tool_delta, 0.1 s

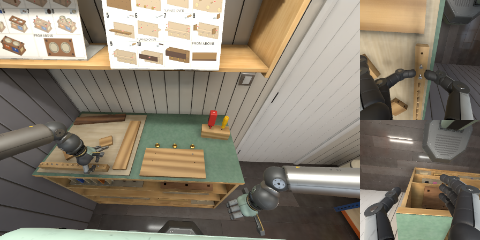R 288 739 111, 0 100 -1, -99 0 -14, 83, tips 0 -51 145, 23 50 147, 0 50 146, -23 50 147. L -467 707 318, 1 100 3, -5 3 -100, 15, tips 0 17 129, 23 -103 129, 0 -16 131, -23 -103 129. Base. Head 2 47. Camera 1642, 0 73 68, 100 0 0

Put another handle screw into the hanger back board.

R500500500500500500501t500500500i500500500m500500500r500500500 L501500504500499500500t500500500i500501500m500500500r500500500 B500500500 E499500
